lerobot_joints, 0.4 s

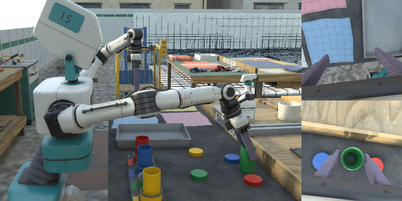R joints 107 22 -111 45 -78 68 -158, 731 -251 76, 42 0 -91, 0 -100 0, 66. L joints 142 58 -102 105 -55 113 -129, 348 293 228, 0 0 -100, 0 -100 0, 128. Torso joints 215. Base. Camera 232 -1326 558, 12 96 -24, 99 -12 0
{"right_j1.pos": 106.8, "right_j2.pos": 21.7, "right_j3.pos": -111.1, "right_j4.pos": 44.8, "right_j5.pos": -77.9, "right_j6.pos": 67.6, "right_j7.pos": -157.9, "right_grip.pos": 51, "left_j1.pos": 141.6, "left_j2.pos": 58.2, "left_j3.pos": -102.3, "left_j4.pos": 105.0, "left_j5.pos": -54.5, "left_j6.pos": 113.2, "left_j7.pos": -128.6, "left_grip.pos": 100, "t1.pos": 215.0, "forward.pos": 0.0, "left.pos": 0.0, "turn_left.pos": 0.0}

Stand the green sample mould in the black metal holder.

{"right_j1.pos": 106.8, "right_j2.pos": 21.7, "right_j3.pos": -111.1, "right_j4.pos": 44.8, "right_j5.pos": -77.9, "right_j6.pos": 67.6, "right_j7.pos": -157.9, "right_grip.pos": 48, "left_j1.pos": 141.6, "left_j2.pos": 58.2, "left_j3.pos": -102.3, "left_j4.pos": 104.9, "left_j5.pos": -54.5, "left_j6.pos": 113.2, "left_j7.pos": -128.6, "left_grip.pos": 100, "t1.pos": 215.0, "forward.pos": 0.0, "left.pos": 0.0, "turn_left.pos": 0.0}
